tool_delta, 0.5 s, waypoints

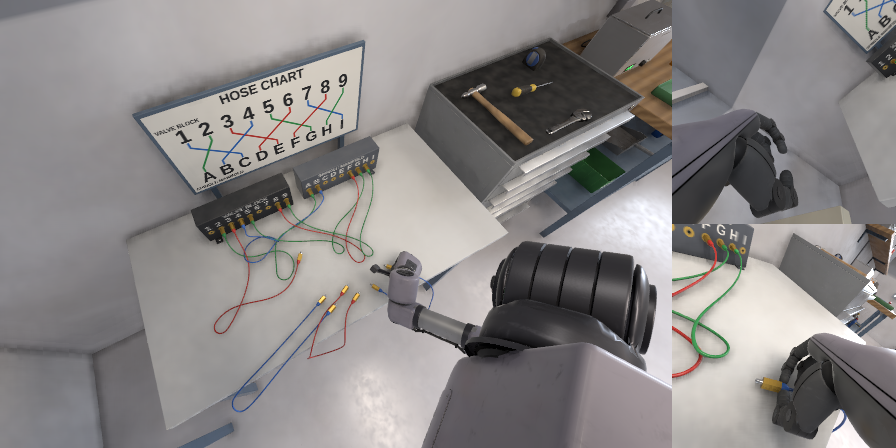R 198 897 305, -11 99 7, 57 0 82, 1, tips 16 33 107, 22 55 109, 5 43 72, -11 40 64, -27 38 57. L -373 600 -200, -49 86 12, 63 45 -64, 12, tips 16 -28 108, 23 -66 109, 5 -43 74, -11 -40 66, -27 -38 59. Base. Head -58 62. Camera 896, 0 88 47, 100 0 0

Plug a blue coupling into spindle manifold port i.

R501500491500500500499t500504499i499496499m500500494r500500495l500501496 L500500500500500499499t500500500i501500500m500500500r500500500l500500500 B499500500 E500500
